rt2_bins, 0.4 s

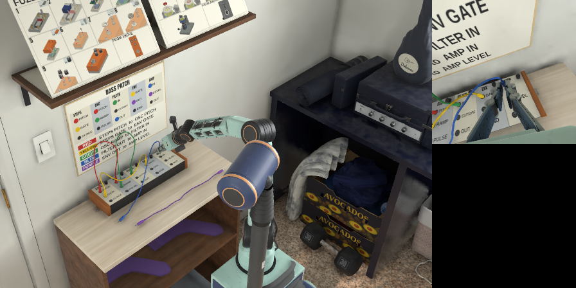R 659 -87 107, 68 -4 -73, -7 -100 -2, 9. Base. Camera -744 1004 1532, 55 -56 -62, -70 -71 1

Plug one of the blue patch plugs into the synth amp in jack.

0 128 128 127 128 128 128 255 128 128 128
